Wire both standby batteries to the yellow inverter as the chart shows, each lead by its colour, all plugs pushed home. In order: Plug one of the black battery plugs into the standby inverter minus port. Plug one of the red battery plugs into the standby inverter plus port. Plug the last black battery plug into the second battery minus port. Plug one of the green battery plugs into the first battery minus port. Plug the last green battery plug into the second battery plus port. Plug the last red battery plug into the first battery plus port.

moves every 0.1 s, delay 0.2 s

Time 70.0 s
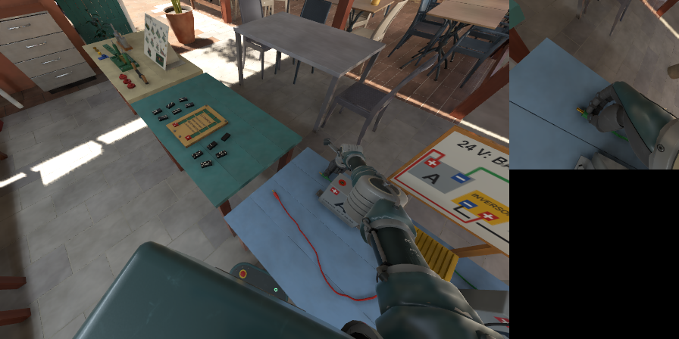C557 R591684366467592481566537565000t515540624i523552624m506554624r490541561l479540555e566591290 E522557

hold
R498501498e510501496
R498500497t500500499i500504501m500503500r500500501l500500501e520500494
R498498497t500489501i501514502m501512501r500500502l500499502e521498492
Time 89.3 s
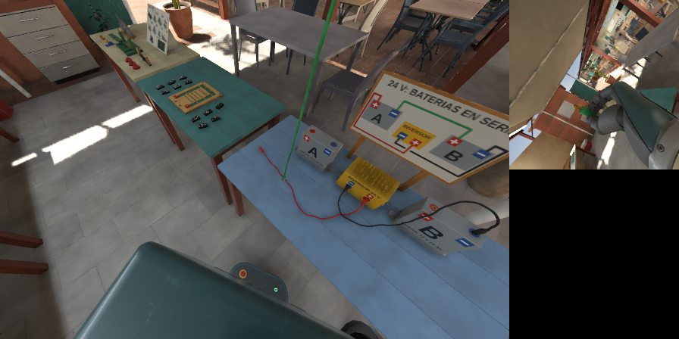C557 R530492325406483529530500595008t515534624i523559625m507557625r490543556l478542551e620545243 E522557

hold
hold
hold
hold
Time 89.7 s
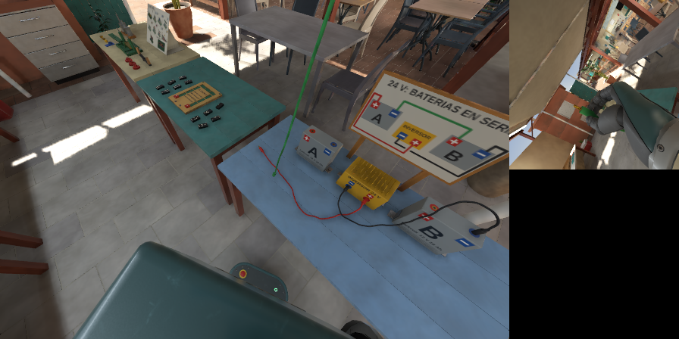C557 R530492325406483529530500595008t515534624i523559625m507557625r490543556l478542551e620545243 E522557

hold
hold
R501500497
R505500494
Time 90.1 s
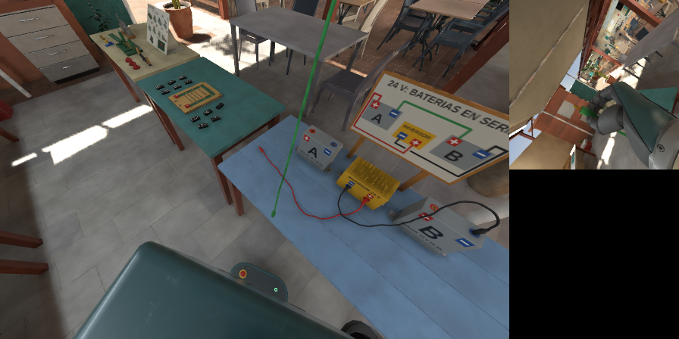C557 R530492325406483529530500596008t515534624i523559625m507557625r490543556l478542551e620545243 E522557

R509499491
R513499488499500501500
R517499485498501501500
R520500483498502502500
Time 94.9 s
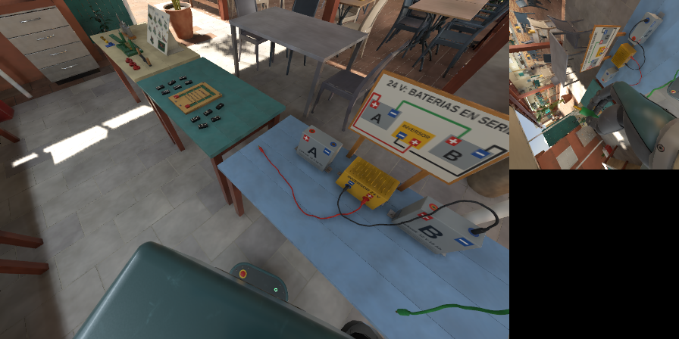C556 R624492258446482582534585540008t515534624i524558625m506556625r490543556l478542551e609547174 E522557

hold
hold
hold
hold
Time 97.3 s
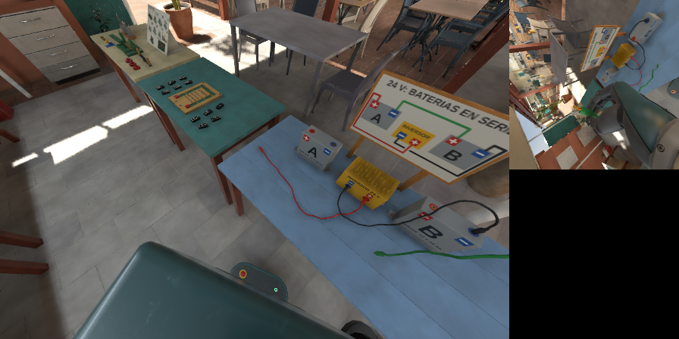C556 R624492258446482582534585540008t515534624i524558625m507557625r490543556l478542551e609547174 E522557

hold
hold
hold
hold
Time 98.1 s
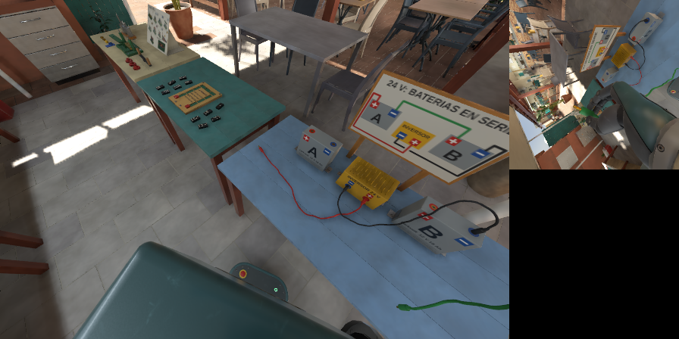C556 R624492258446482582534585540008t515534624i524558625m507557625r490543556l478542551e609547174 E522557

R496513517499500501500
R494523530499501503500
R492532541499502506500
R490537547498502509500
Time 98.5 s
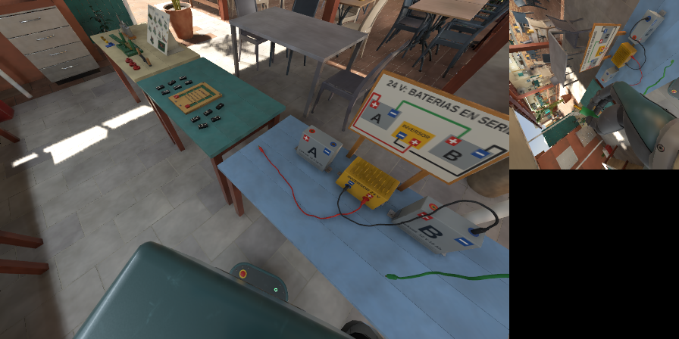C556 R623496263446482583533586540008t516534624i524559625m505557625r490543556l478542551e608547174 E522557

R489539548497503513500
R488540549496503516500
R488540549495504519500
R487539549495505522500i497489496m500490496
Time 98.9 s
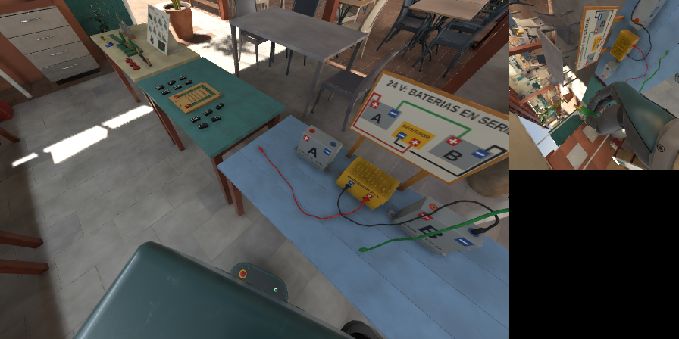C556 R620511283452477585521591536008t516534624i524559625m505557625r490543556l478542551e607547172 E522557

R486539549494505524500
R485539549494505525500
R484538548494506526500
R484537546494506527500
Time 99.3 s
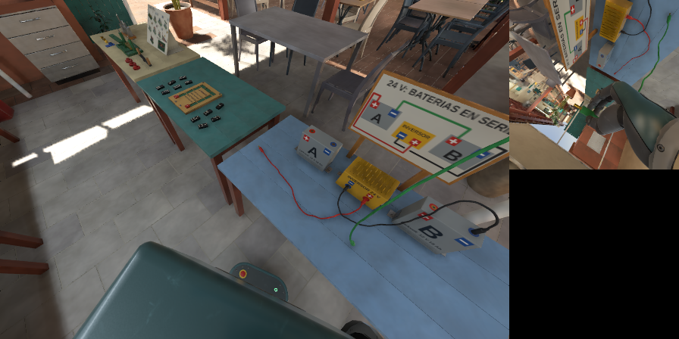C556 R616528304467470589492595529008t516534624i523559625m505556625r490543556l478542551e611546178 E522557

R484535544494506527500t503523491i499488495
R484534543494506527500
R484534542493506527500
R483534541493506528500
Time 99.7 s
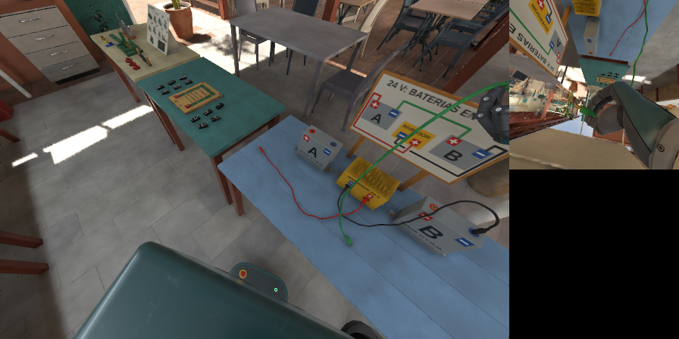C556 R611543324487469594457588523008t516534624i523559625m505556625r490543556l478542551e618549191 E522557

R483534541494506527500
R482534541494506527500e505515540
R482536542494506527500t502523491e503515541
R482537542494505527500e500519542
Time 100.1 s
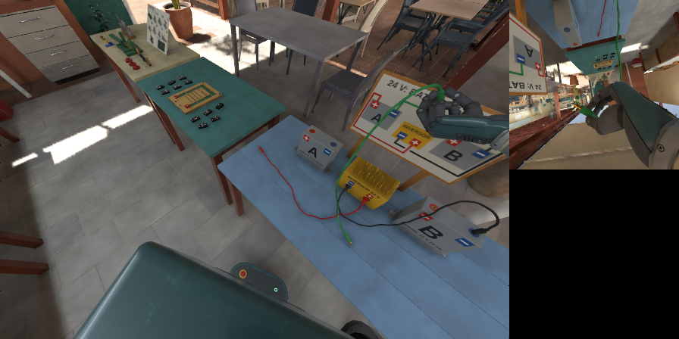C557 R605559342506477597428566520008t516534624i524559625m505556625r490543556l478542551e622556207 E522557

R482539542494505526500
R482541541495505524500
R482543540495505523500
R483545537496505521500
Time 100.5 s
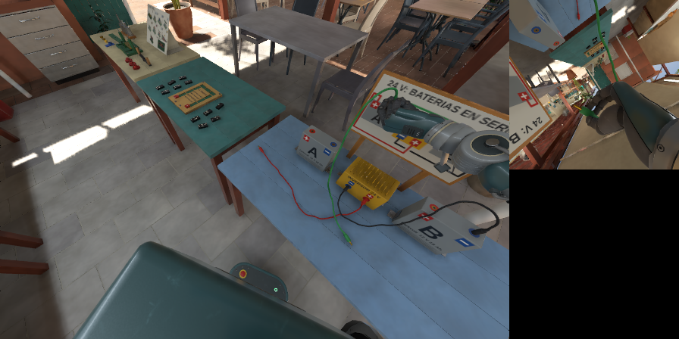C557 R599576360520491598409535522008t515534624i524559625m505556625r490543556l478542551e622564225 E522557

R484547535496504518500
R486550530497503514500
R487551524498503511500
R490548516498502508500t502521492i498489496m500491495
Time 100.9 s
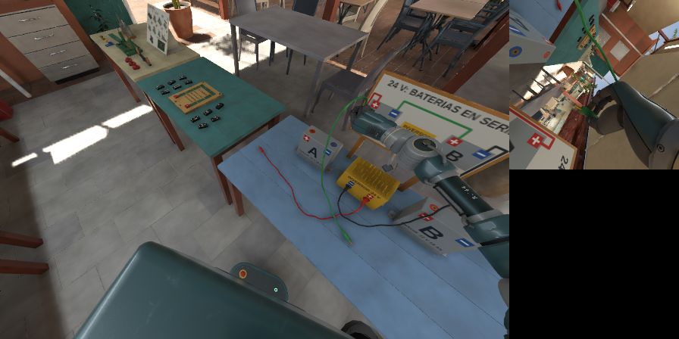C557 R593596376527504596404509526008t515534624i524559625m505556625r490543556l478542551e615580241 E522557

R494540509499501505500t501515495i498492497m500494497l500500499
R497529504
R497520501m500493497
R498509500
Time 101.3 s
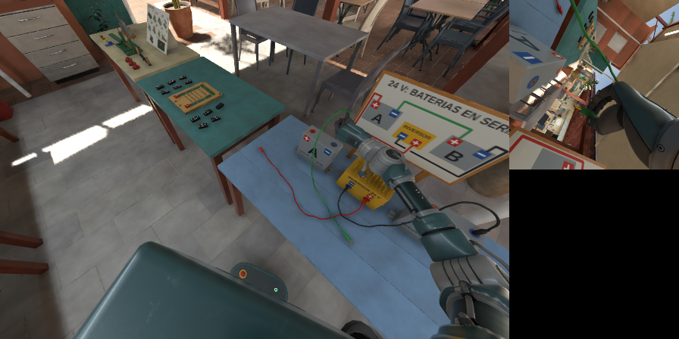C557 R591616382528509595404499529008t515534624i524559625m506557625r490543556l478542551e604597248 E522557

hold
hold
hold
hold
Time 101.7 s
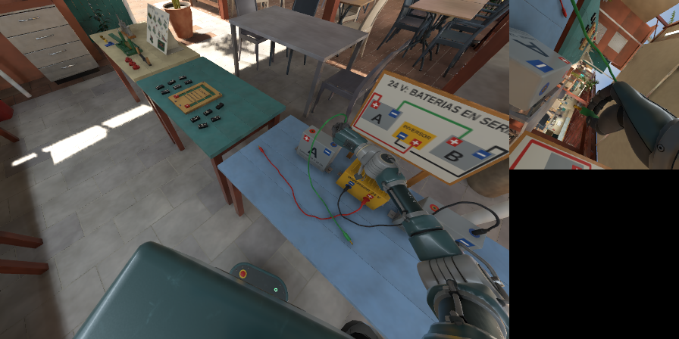C557 R590620383529509595404500529009t515534624i523559625m506557625r490543556l478542550e600601249 E522557

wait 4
R499499500
hold
hold
R499499499
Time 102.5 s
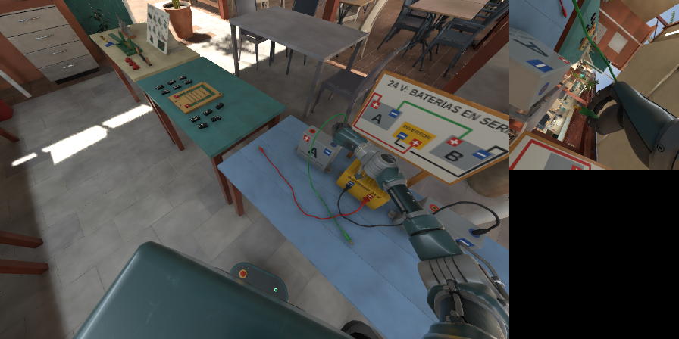C557 R590620383529509595404500529009t515534624i523559625m506557625r490543556l478542550e600601249 E522557

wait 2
R499505499501500501500
R499512498502500502500
R499519498502500503500
R499522498503500503500
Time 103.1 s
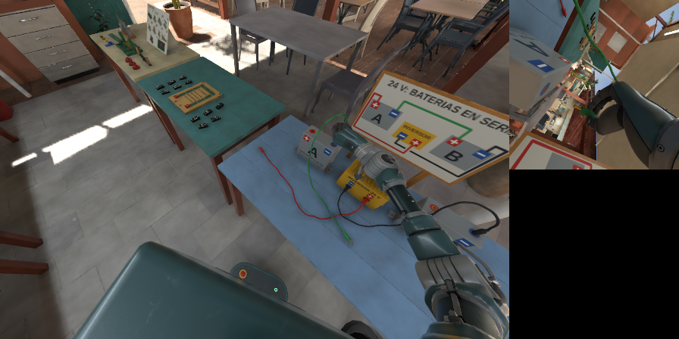C557 R591621383528508596404498529009t515534624i523559625m506557625r490543556l478542550e600602249 E522557

R499522498
R499519498501500501500
R499513498
R498510499
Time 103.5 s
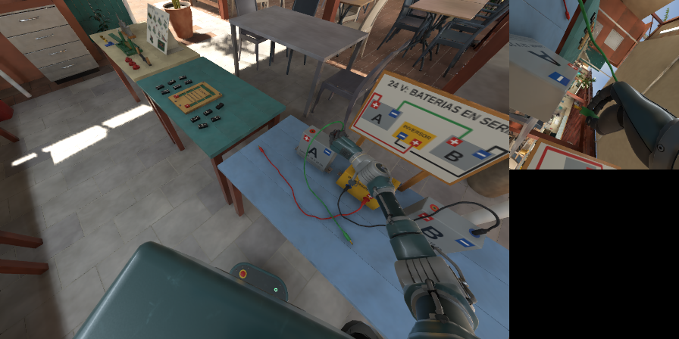C557 R591630382528506596404494528009t515534624i523559625m506557625r490543556l478542550e593609250 E522557

R498505499
hold
hold
hold
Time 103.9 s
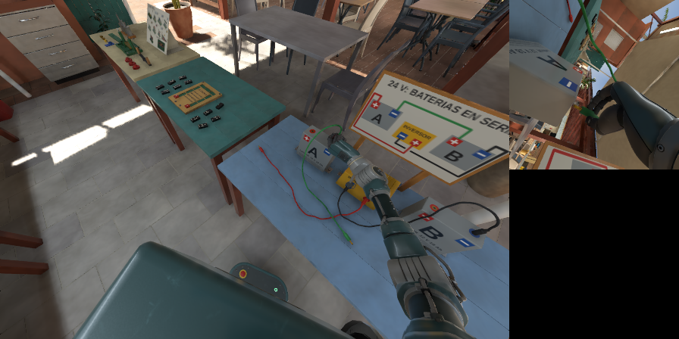C557 R591634382528506596404494528009t515534624i523559625m506557625r490543556l478542550e590611250 E522557

R500501499501500500500
R500504499
R499506499
R498505500
R498505499
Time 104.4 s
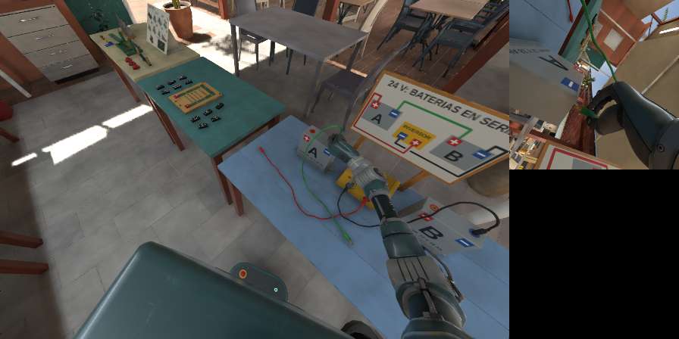C557 R591635382528505596404494528009t515534624i523559625m506557625r490543556l478542550e589612251 E522557

R498504499
R499502499
hold
hold
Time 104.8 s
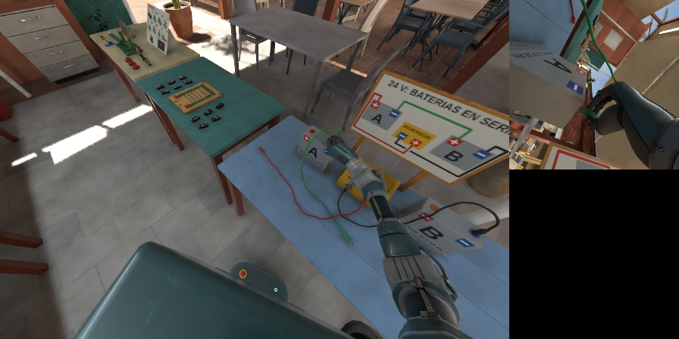C557 R591637382528505596404494528009t515534624i523559625m506557625r490543556l478542550e588613251 E522557

Rt502518494m500491496
R499501500t503523491i498489496m499489494
R499503500t503524491
R499507500
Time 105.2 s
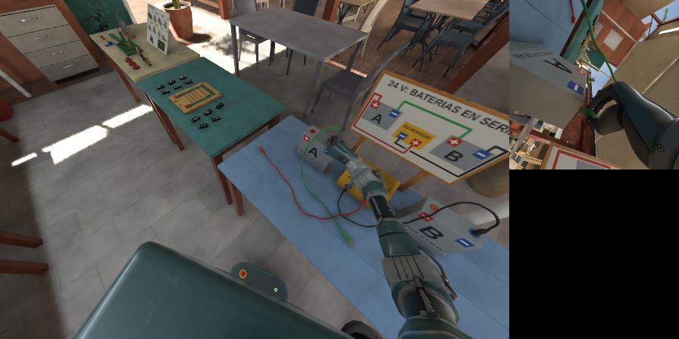C557 R591638382528505596404493528009t515534624i523559625m506557625r490543556l478542550e588613252 E522557

R499509499
R499511498
R500511498
R501513498
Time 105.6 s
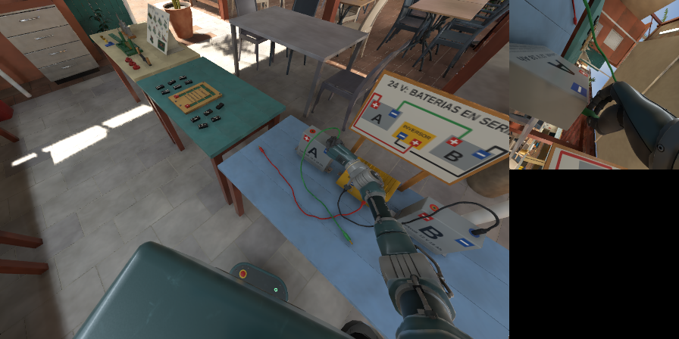C557 R592640382528505596404493528008t514534624i523559625m505557625r490543556l478542550e587613253 E522557

R501514498
R501514498
R501511498
Rt505524490m501488494
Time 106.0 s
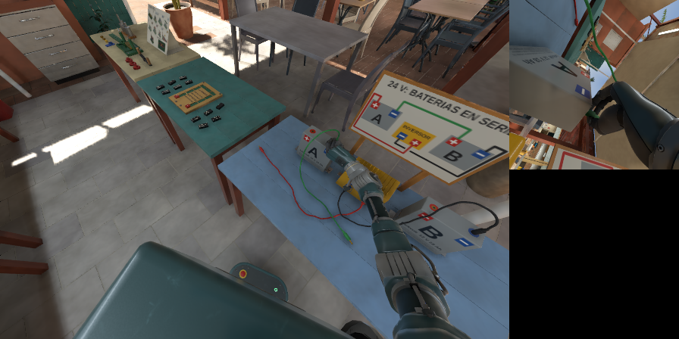C556 R592642383528504596404493528008t513535624i523559625m505557625r490543556l478542550e586614255 E522557

R501511498498500499500
hold
hold
R500506498t504518493i499492497m500490495
R499501498t501506498i500497499m500497499
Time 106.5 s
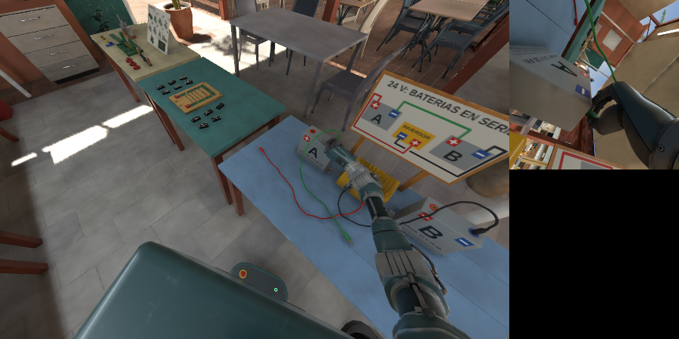C556 R592642383527503596404493527008t513535624i523559625m506558625r490543556l478542550e586614255 E522557

R499501498t500499500i500501500m500501500
R499501497t499499500
R497499491t499498500i500502500m500502500
R494496483499501500500t500498500i500502500m500502500
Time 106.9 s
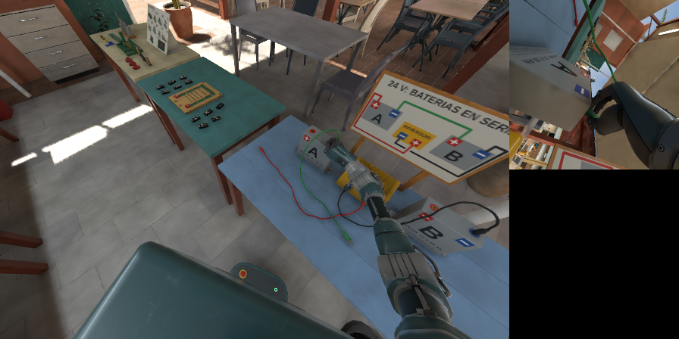C557 R592641382527505596404493528010t513534624i523560625m506558625r490543556l478542550e586614253 E522557

R488490470497503501500t500494500i500506500m500507499r500499501l500499501
R481484459494504502500t501489500i500511500m500512500r500499502l501497503
R473481455489508504500t502487500i500513500m500513500r500498506l500499504
R467480459485512507500i500508500r500499504l501498504
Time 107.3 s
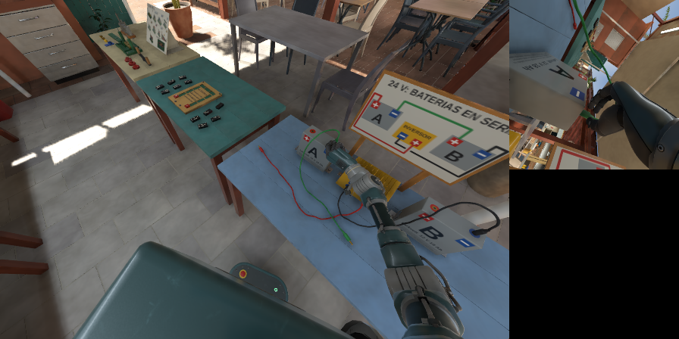C557 R589640375530507595405494530016t513531624i523563625m506562625r490543556l478542551e590615243 E522557

R466482467483515511500r500499507l501499505
R469485475482517513500r500499505l501499504e528462508
R472489483481518514500i501500500r500499504l500500503e514476517
R474491487482517515500e503489521
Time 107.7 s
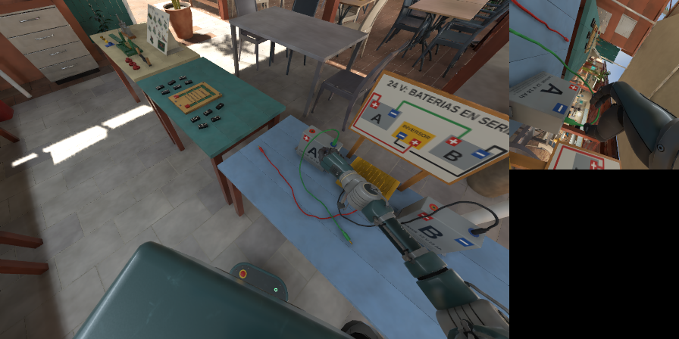C556 R578633358542530586412492546041t515519624i523575625m506575625r490541562l479539556e605603231 E522557

R475491491484517516500r500500501l500500501e497498522
R476492494486517517500e492503523
R477493497489515516500
R480495498492512513500
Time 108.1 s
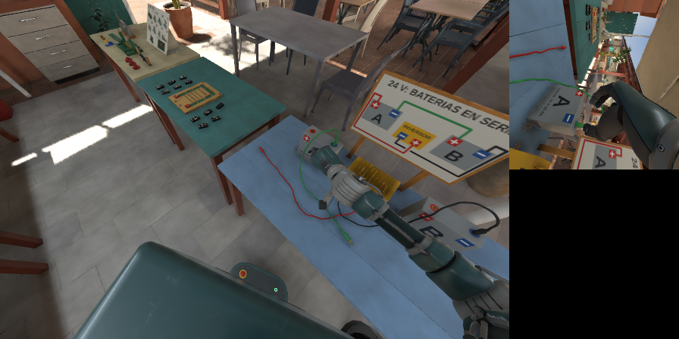C557 R567630351551560562429489569041t515518624i524575625m506575625r490540566l478539559e608597238 E522557

R483496499495508509500
R485497500497505505500
R490498501
hold
